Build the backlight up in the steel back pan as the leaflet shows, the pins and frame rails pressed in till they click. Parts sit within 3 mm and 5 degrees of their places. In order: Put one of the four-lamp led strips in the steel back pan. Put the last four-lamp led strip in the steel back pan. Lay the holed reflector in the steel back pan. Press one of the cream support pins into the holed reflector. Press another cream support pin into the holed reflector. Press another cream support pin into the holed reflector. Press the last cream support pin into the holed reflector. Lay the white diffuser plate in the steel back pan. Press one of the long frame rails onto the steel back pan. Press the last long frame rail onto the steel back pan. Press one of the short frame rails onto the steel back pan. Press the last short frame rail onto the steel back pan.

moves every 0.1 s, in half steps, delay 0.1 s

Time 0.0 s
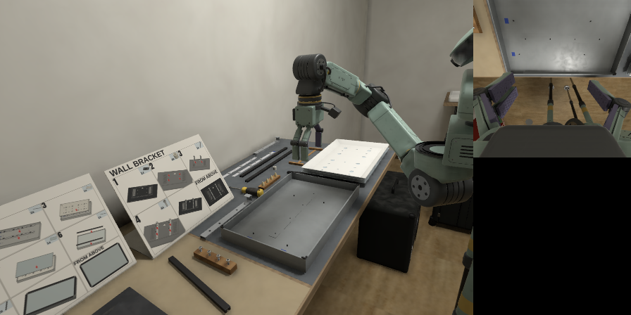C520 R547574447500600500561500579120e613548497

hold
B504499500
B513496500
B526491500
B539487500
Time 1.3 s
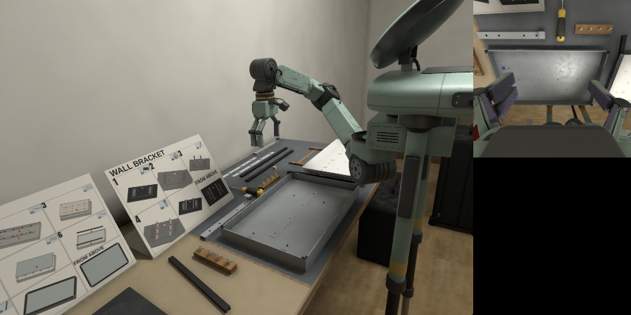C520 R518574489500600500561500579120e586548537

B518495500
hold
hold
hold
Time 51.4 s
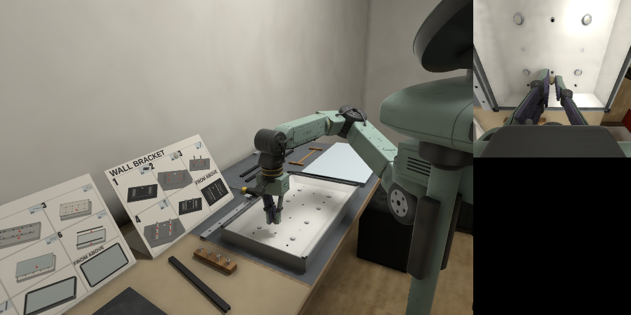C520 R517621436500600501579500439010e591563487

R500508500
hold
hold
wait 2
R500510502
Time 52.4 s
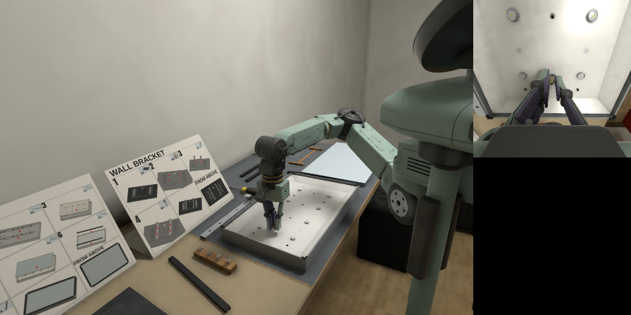C520 R517625436500600500579500439010e590566488

R498518500500500500500
R500516502
R500516502
R500516502
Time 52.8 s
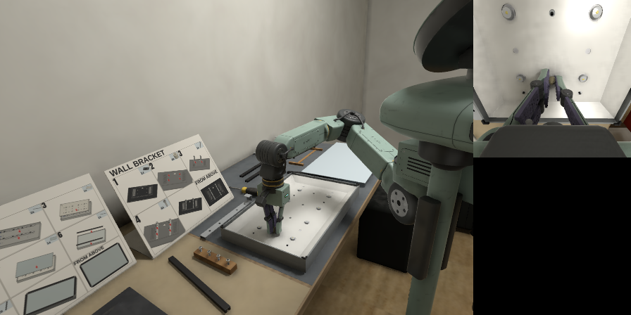C520 R517628436500600500579501439010e590567489

R500514502
R500508502
R500504502
R500502502
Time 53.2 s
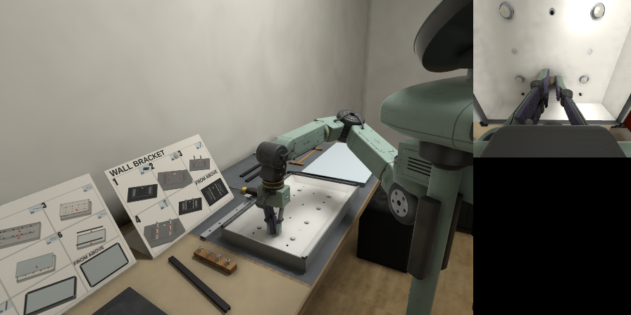C520 R517629436500600500579501439010e590567489

R500500502
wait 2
R500500502500500500514
R500500502500500500511
hold
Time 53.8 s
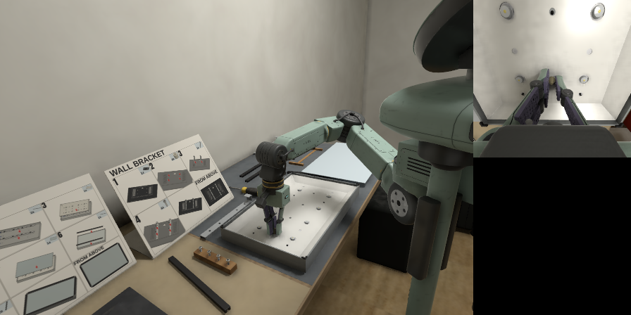C520 R517629436500600500579500439013e590567489

hold
hold
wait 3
R500492500
R500480500
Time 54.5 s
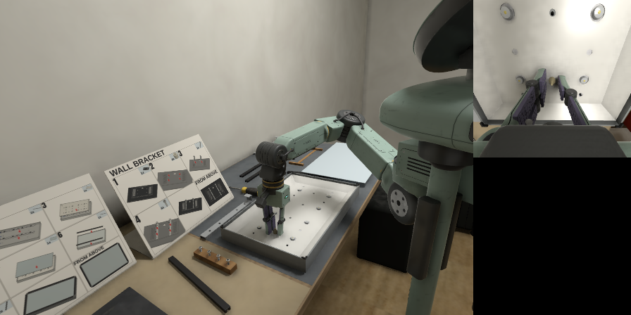C520 R517629436500600500579500439021e590567489

R501464504
R502452510
R501448530
R502450554
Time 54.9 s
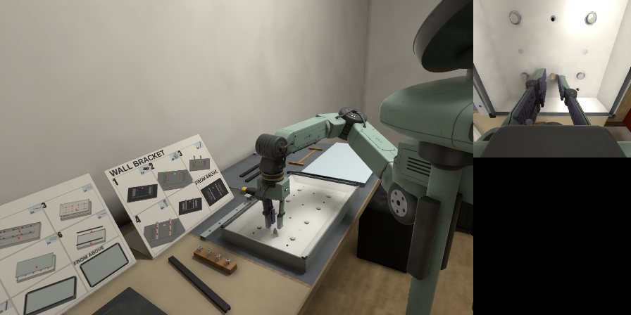C520 R517622437500600500579500439021e592565488

R503460585
R502472605
R503480621
R505486625
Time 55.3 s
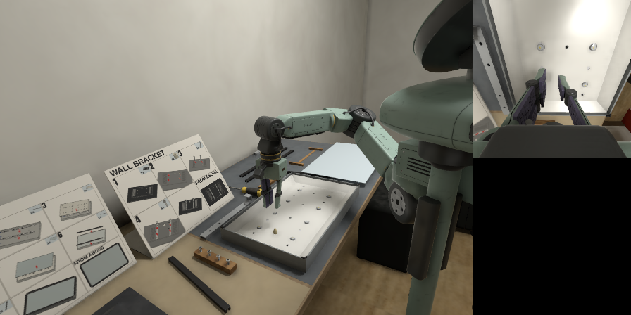C520 R518613454499600500579500439021e600565489

R505492625
R506496627
R506500629
R504504631
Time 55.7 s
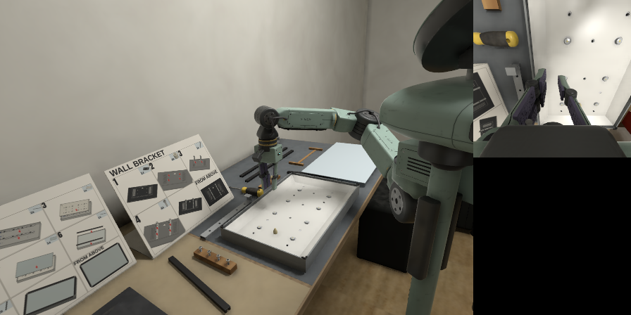C520 R519611481500600499579500439021e607568491

R503510625
R504514627
R503520625
R504524613
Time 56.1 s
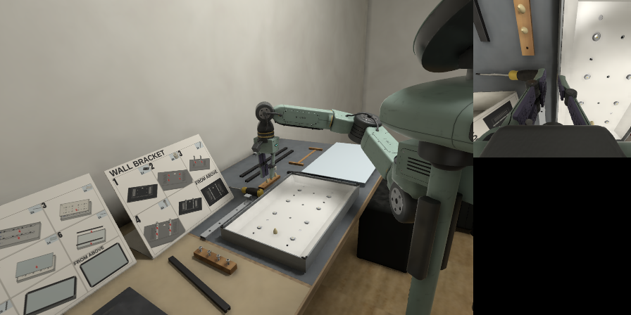C520 R520612509500600499579499439021e606572492

R502526591
R500526567
R498522539
R497516519
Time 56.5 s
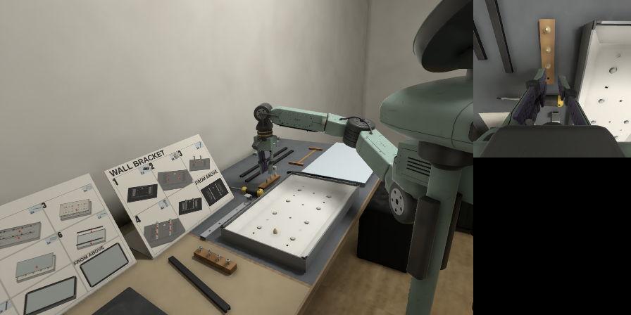C520 R521618529500600499579499439021e601575492

R499510506
hold
hold
hold
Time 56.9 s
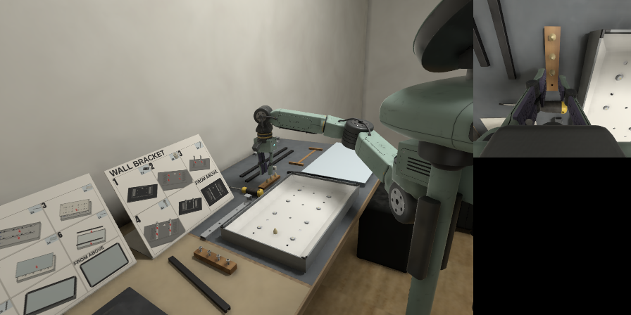C520 R521620532500600500579500439021e601576493

hold
R498512498
R500526498
R500538500
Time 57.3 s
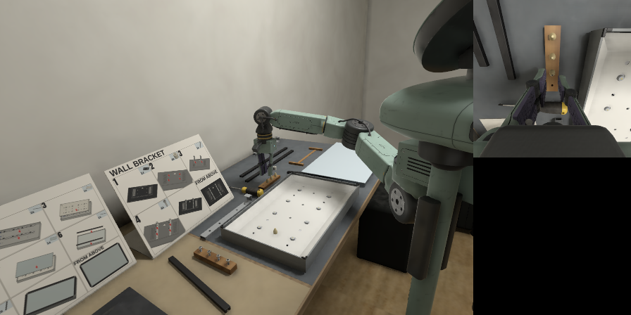C520 R521622531500600500579500439021e601577493

R500542500
R500534498
R500518500
R500508500
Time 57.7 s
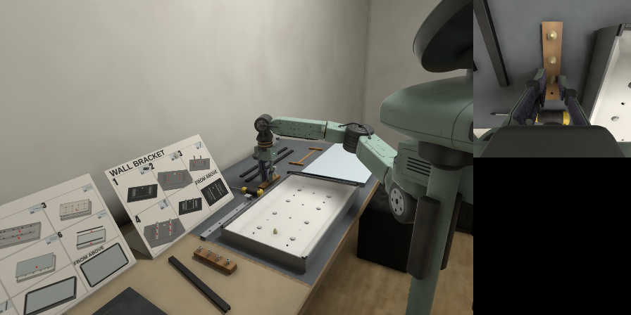C520 R521629531500600500579500439021e602581494

hold
hold
R500498500500500500479
hold
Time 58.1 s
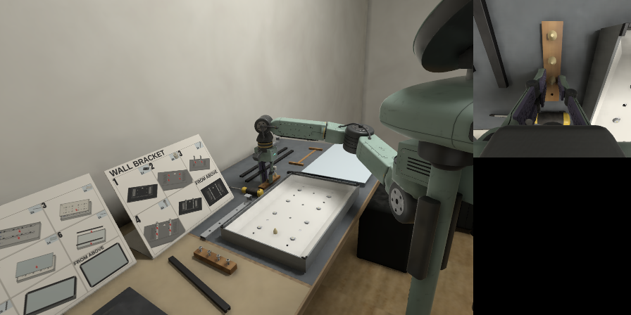C520 R521630531500600500579500439021e602581494

R500500500
hold
hold
hold
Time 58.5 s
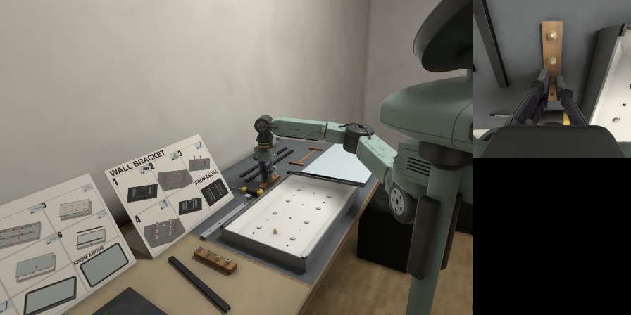C520 R521630531500600500579500439011e602581494

hold
hold
R500492500
R500480500
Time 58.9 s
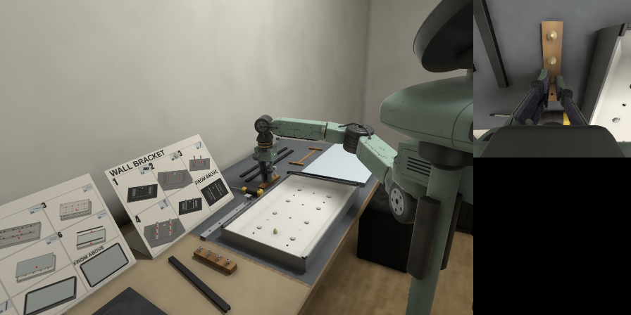C520 R521630531500600500579500439010e602581494

R500462500
R500450498
R502442486
R503440469
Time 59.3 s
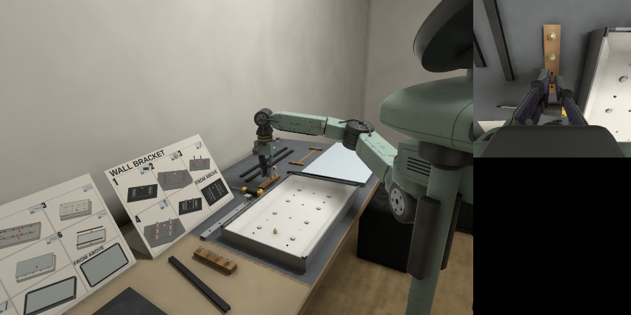C520 R521621531500600500579500439010e602578493

R507448444
R512460419
R516474398
R518484384
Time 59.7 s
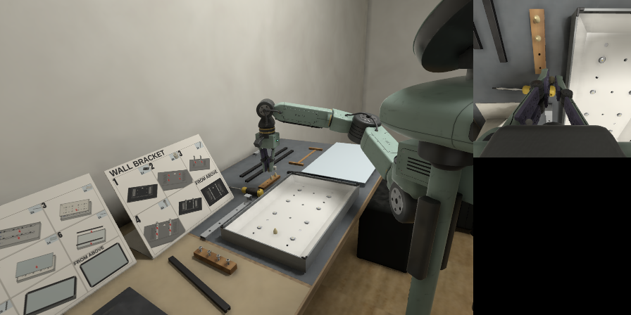C520 R523611517499600501579501439010e606571491

R519490374
R519496376
R519502374
R519506374
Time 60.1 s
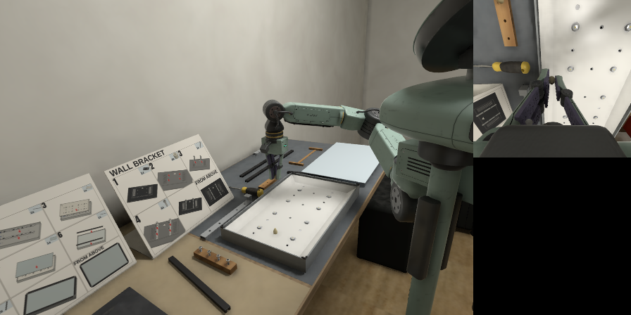C520 R527609490499600502579501439010e615568490

R517512378
R518520382
R515528401
R510536422
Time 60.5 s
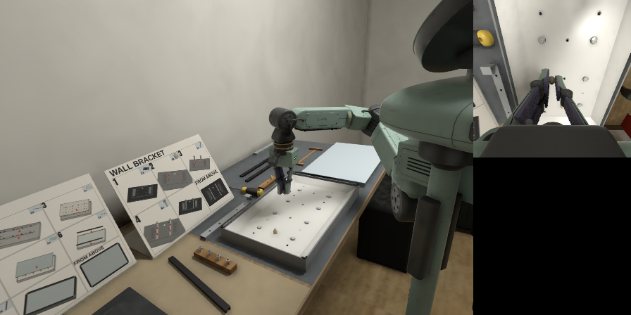C520 R531612465500600501579501439010e617566489

R507540452
R504538475e495522509
R500528490
R499520496
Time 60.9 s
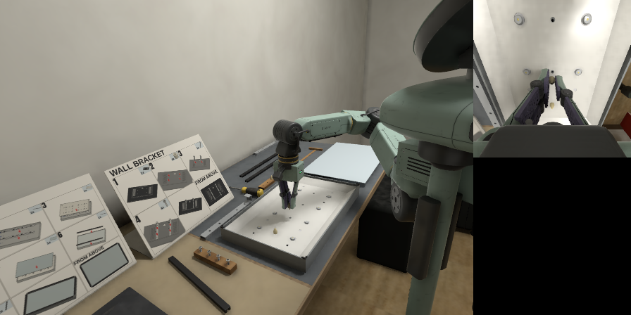C520 R532620456500600500579500439010e615568490

R500510500
hold
hold
R500500500
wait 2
R500510500
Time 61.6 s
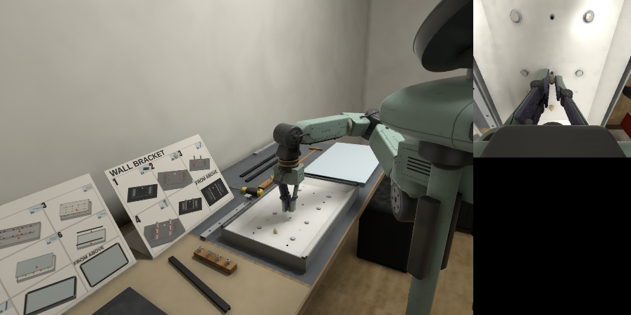C520 R532622456500600500579500439010e615569490

R500518500
R498522498
R500520498
R500518500
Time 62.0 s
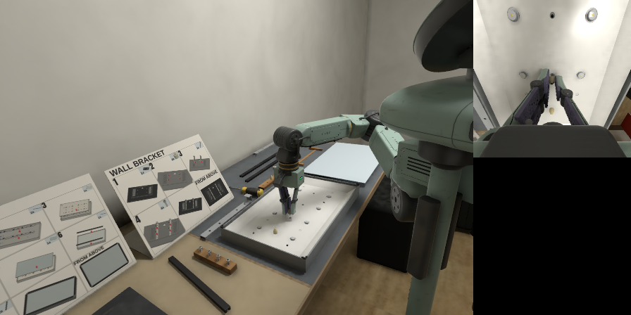C520 R532625456500600500579500439010e615570491

R500518502
R500516500500500502500
R500516500
R500516500
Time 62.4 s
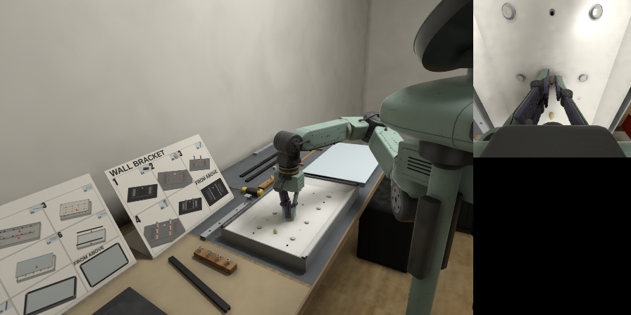C520 R532628456499600501579501439010e615572491

R498514500
R498508500
R498504500
R498502500
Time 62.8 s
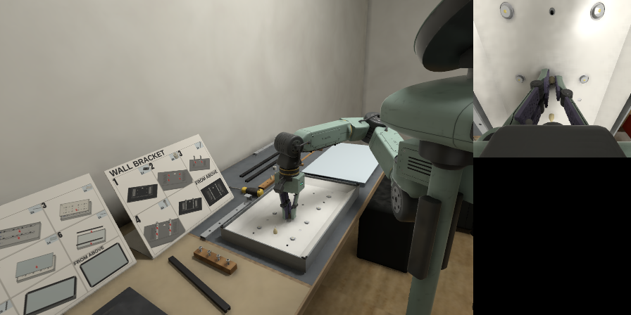C520 R532629456499600501579501439010e615572491

R498500500
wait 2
R498500500500500500514
R498500500500500500511
hold
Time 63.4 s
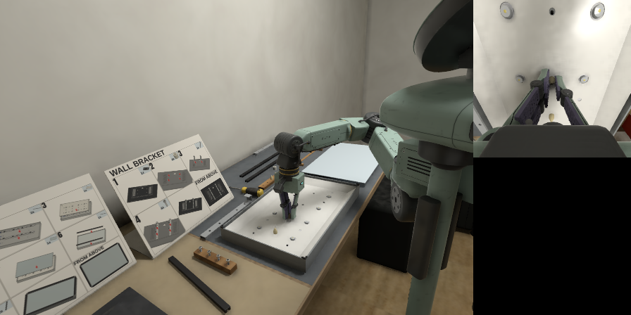C520 R532629456499600500579501439011e615572491

hold
hold
hold
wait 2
R500490500
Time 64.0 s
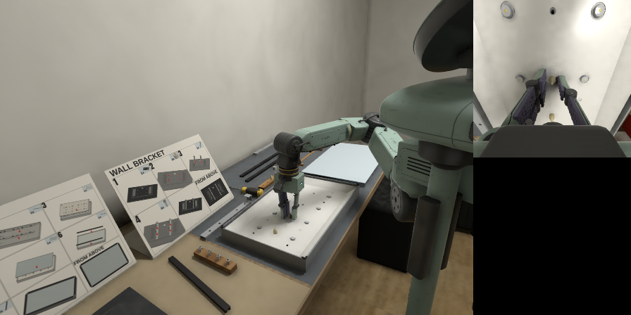C520 R532629456499600500579501439021e615572491

R500480500
R501464504
R500454510
R499448533
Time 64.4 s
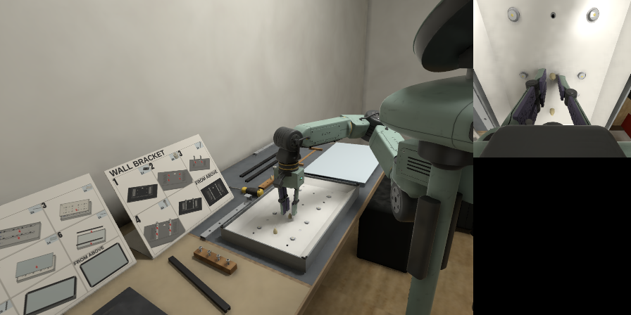C520 R532623456499600501579501439021e616570491

R497452557
R493462586
R492472606
R491482623
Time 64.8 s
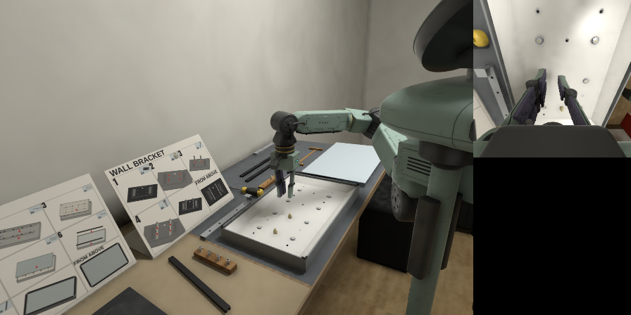C520 R531615468499600500579501439021e618568490

R492490627
R490496631
R490500631502500500500
R490506629
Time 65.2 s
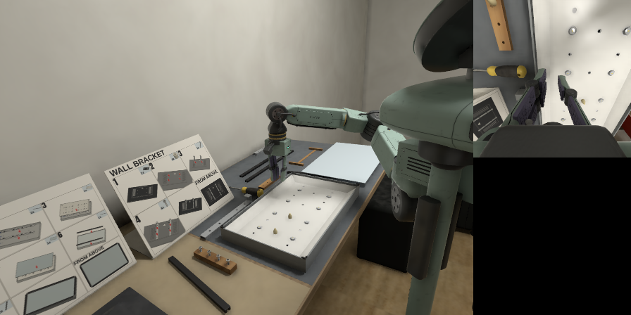C520 R529612498500600499579500439021e618571490

R492512629
R491518625
R491522613
R493526594
